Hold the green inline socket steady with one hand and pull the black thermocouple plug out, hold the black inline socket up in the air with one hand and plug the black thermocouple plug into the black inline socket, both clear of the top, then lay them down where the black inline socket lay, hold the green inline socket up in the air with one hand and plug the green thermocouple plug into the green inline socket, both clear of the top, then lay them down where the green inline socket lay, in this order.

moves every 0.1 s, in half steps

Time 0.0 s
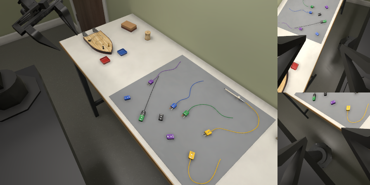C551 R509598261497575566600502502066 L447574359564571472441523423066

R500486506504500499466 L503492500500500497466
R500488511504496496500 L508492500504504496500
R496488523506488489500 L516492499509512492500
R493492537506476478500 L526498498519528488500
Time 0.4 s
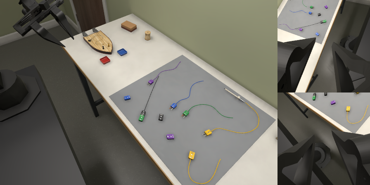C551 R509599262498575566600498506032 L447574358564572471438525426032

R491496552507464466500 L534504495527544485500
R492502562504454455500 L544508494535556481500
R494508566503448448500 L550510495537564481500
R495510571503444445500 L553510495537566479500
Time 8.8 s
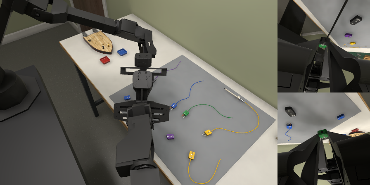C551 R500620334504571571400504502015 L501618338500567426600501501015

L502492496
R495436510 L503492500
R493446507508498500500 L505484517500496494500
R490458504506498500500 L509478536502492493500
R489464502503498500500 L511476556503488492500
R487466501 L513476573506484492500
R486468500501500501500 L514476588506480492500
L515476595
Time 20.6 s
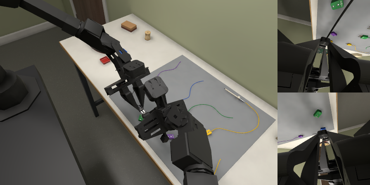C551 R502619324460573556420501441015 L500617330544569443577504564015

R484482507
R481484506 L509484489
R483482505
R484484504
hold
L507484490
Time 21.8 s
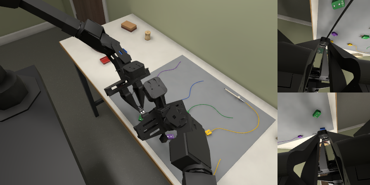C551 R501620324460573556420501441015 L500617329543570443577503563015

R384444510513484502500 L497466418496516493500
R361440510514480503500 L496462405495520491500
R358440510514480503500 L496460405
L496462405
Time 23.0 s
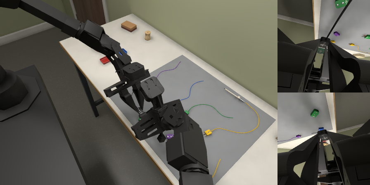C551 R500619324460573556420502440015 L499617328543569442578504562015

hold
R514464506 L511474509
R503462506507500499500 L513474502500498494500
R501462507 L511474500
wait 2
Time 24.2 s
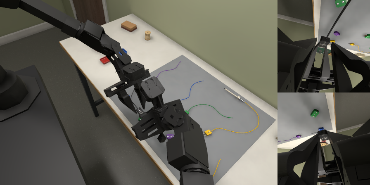C551 R500619324459573555420501440015 L500617328543569442578504562028

L496468507
R501460507 L488458514500498497500
R507474510506506500500 L481444529
R515500513506516500500 L472436543
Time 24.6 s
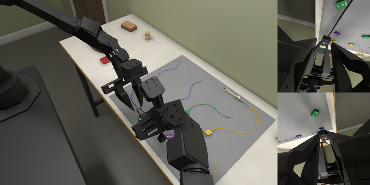C551 R500619324460572556420501441015 L497614330542570442578505563028

R532524522504530499500 L467436550500500494504
R548546531503546497500 L470444547
R561556542503556497500 L478456532
R568554552504562496500 L488466517
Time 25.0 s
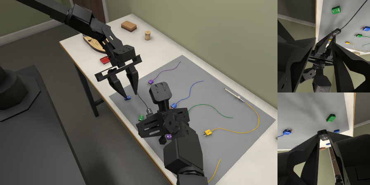C551 R509629328476573564407501465015 L492609337542570442578505563032

R562542552507556496500
R551528548510544493500
R533516538510528493500
R516508526
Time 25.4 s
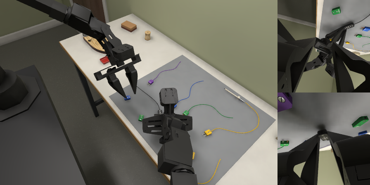C551 R517639333494573568401502490015 L492609337542570442578505563032

R504498519
R498488516
R497484514
hold
hold
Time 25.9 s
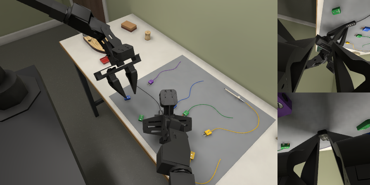C551 R517640334496572569401503490015 L492609337542570442578505563032

R497470511506500500513 L513472502503492494500
R500454511508500500500 L527472502507482496500
R501442513 L545484499513466505500
R502430511510500499500 L558496495517452512500
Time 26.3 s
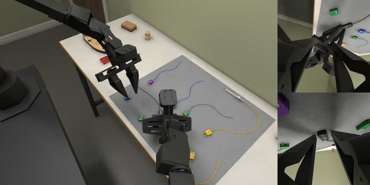C551 R517640334495572569401503490028 L494610338545573448571507570032

R506416503 L567500492518444516500
R507402490511496500504 L569506495518442516500
R512388469511488500500 L571508497516442515500
R519382447513478502500 L574506500514442512500
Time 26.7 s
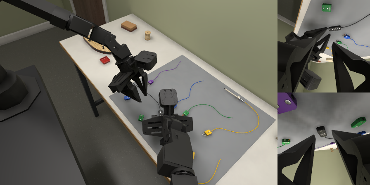C551 R516636331493573568401504486032 L503613337548583470541509591032

R529378423511468503500 L575508498512440507500
R536376406510458505500 L575512498510440505500
R536378395508454506500 L575516495508440500500
R531382389508452509500 L577518494509440495500
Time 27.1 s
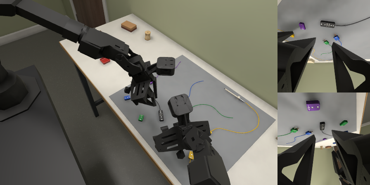C551 R521624316477572565408505462032 L513618336548587492502508600032

R525390389510452507500 L578518495509436489500
R519400392508454506500 L579518494510432485500
R517416410507462504500 L578518495513434479500
R514430433507470502500 L575520498516436476500
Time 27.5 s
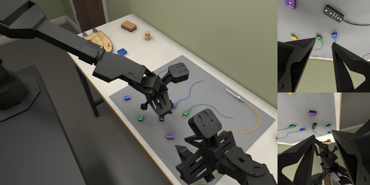C551 R525614298458571557421503439032 L524624336550585516461506592032

R507444461506482500500 L574520500519438474500
L571518499522440474500
L561510498521452478500
R500462500 L547500494516466485500
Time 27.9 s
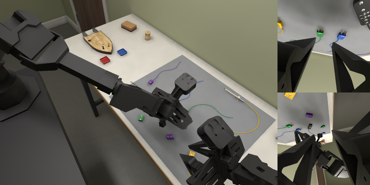C551 R526612292453570553426502433032 L534631336549576542432504573032

L531488495509480489500
hold
hold
hold
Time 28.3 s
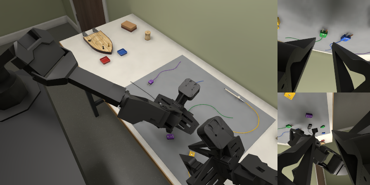C551 R526612292453571553426501433032 L536633336547573549426503567032

L516484502
L520494506497500494500
L526504514
L532510519
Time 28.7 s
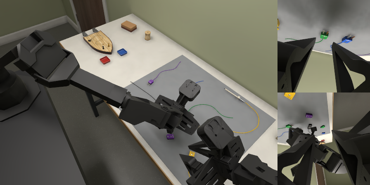C551 R526611292453571553426501433032 L537635336547573549426503567032

L529508519497498494500
L525502515
L520494506
L516490499499502493500
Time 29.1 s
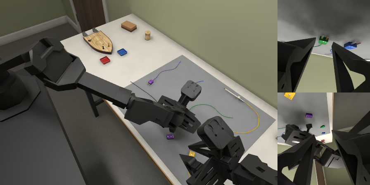C551 R526611292453571553426501433032 L540639339546574549425503566032

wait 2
L510482499
R503464503
hold
L508480500
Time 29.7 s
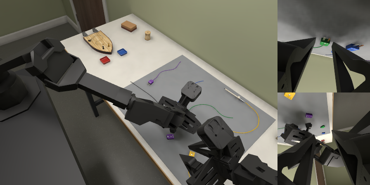C551 R526611292453571553426501433032 L540640339548573548426505567032

L509468497500500494500
L510458496500500492500
L509456495
L507460493
L506476492500502494500
L503492492500502497500
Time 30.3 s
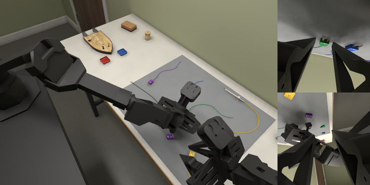C551 R526611292453571553426501433032 L540640339548573549425505566032

L502496490
L500496492500502500500
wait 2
L504476493500502497500
L507458493500502494500
L507454493
L507458493497502494500
L504474493499502496500
L500490492499502499500
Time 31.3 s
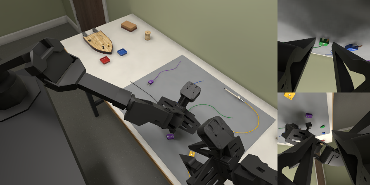C551 R526611292453571553426501433032 L540640339548573549425505566032

L500494492500502500500
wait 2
L503474492500502497500
L507458490500502494500
L506454492
L506458492499500496500
L503474492497502497500
L500490492499502499500
L500494492
L500494492
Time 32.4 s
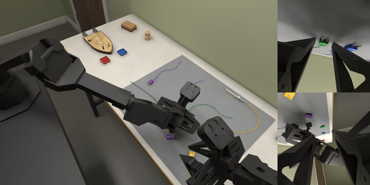C551 R526611292453571553426501433032 L540640339548573549425504566032

hold
hold
L500494492500502500469
hold
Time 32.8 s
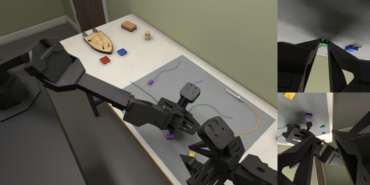C551 R526611292453571553426501433032 L540640338549572549426505567015

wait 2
L501478499499500499500
L507452499499500496500
L507424502500500494500
L507400507
L507380504496510493500
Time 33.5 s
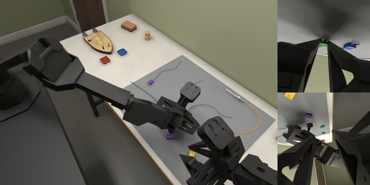C551 R526611292453571553426501433032 L539638338547573549426503567015

L504378496492524494500
L499392487489542497500
L492410477487556501500
L487422471487566504500
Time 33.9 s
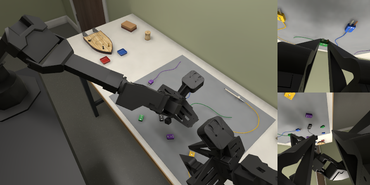C551 R526611292453571553426501433032 L538628337553576536441502581015

L483426467489572502500
L480428467489572500500
L478430465490570495500
L477432467492568494500
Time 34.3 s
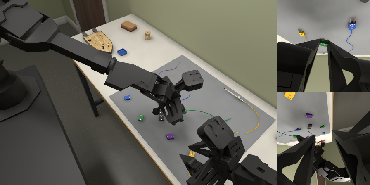C551 R526611292453571553426501433032 L533624331557581509481502598015

L477434467493568490500
L480436470492564486500
L481438471491560481500
R500470514 L481442474489556480500
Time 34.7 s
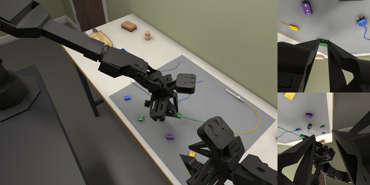C551 R526611292453571553426501433032 L528621326557581484524502597015

R496482534506500500500 L478444471487556480500
R491490563504498499500 L478452468484556480500
R487502594 L477464470482556481500
R484502606 L484466474482550481500
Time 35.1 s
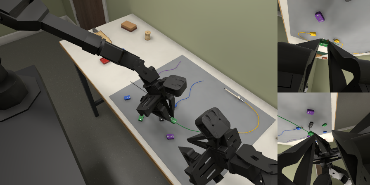C551 R526612299453570553426501433032 L524620321553575460557503582015

R485496599 L495462480484540482500
R490490575504498499500 L503464486486526485500
R496484545
hold
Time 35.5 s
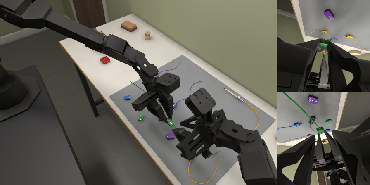C551 R524615311453571552426501432032 L522617319549569446572503569015

hold
hold
R498482513504498499500
R497486517506496500500
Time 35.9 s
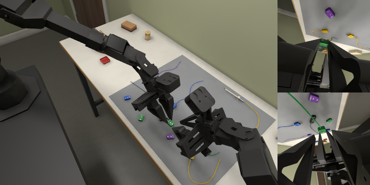C551 R524614312453571553426501432032 L522617318549568445572504569015

R492494521507494499500
R488498525
R485498528507496499500
R484496526
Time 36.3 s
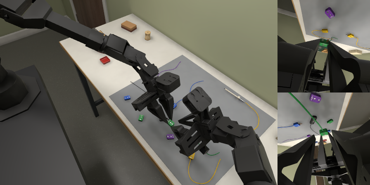C551 R523617314452571552428502431032 L522617318549568445572504569015

R486490524507498499500
R491484520
hold
hold
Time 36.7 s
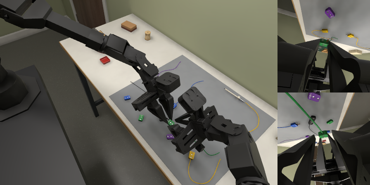C551 R521619316451570552429502430032 L522617318549568445572504569015

hold
R500478511504500499468
hold
hold
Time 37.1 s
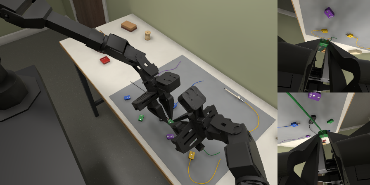C551 R521619317452571552429503430015 L522617319549568445572504569015

hold
L509478497499502496513
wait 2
L510480499
hold
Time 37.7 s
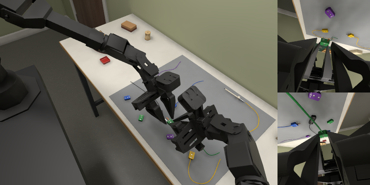C551 R521619317452571552429502430015 L522617319548568445573504569028

L504476502
R497476508507500499500 L500470506500498494500
R496464507 L490468515500496494500
R496450501510502499500 L479466525502490496500
R502448490508506500500 L476458530504478499500
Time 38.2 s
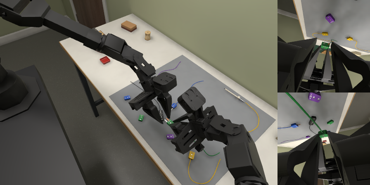C551 R521620316452571552428502430015 L519618320548569446571505570028

R512442478510510499500 L476458528508466503504
R522440463511516500500 L477464519510452510500
R533446450510522499500 L477470511512446513500
R534450452508522500500 L480472502511444515500
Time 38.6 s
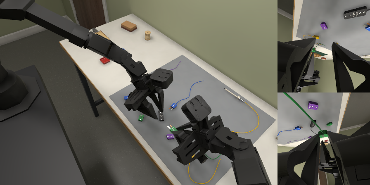C551 R524619309456570556423502436015 L514618324553577464546509588032

R527452464508518500500 L483472502512444513500
R515454481 L490468504511446512500
L494466505508444509500
L494474508508442509500
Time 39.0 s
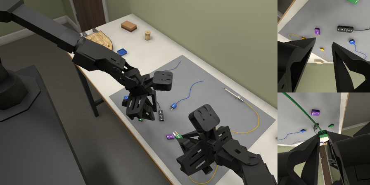C551 R526618304458570558420501440015 L510620325550585486510511599032

R504454507509502497500 L493482510507436507500
L491486511505432506500
L488492511506430503500
L487500509506428500500
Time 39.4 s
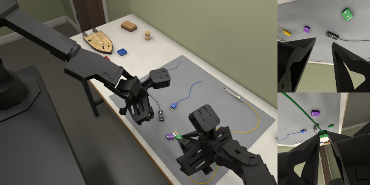C551 R526618304458570558420501440015 L507621327546589508467509594032

L486506508507426496500
L487506507510428493500
L489506505512430492500
L489508505515430489500
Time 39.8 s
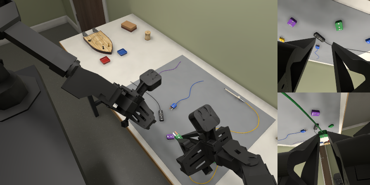C551 R526618304458570558420501440015 L503625328538587530429506570032

L486512505517428489500
L486514505520428489500
L484512504523432492500
L489508502521444494500
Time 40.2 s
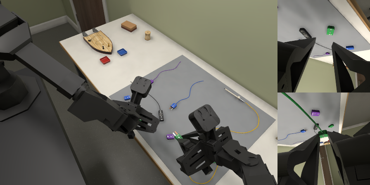C551 R526618304458570558420501440015 L499630330523582553407504536032

L493502501516458496500
hold
L506488497504488496500
hold
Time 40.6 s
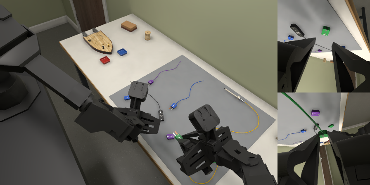C551 R526618304458570558420501440015 L497631330515578560403502522032

hold
L507496504
L507508513500502497500
L506522521
